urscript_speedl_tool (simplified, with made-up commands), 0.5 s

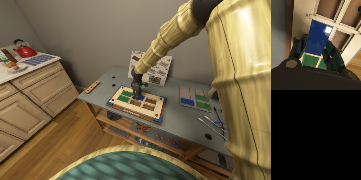R 15 570 544, 0 100 0, -38 0 -93, 57. Base. Camera 619, 0 68 73, 100 0 0

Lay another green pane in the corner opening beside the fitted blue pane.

speedl(in_tool([0.002, -0.001, -0.010, 0.00, 0.00, 0.00]), a=5)
rq_move(102)
set_base([0.000, 0.000, 0.000])
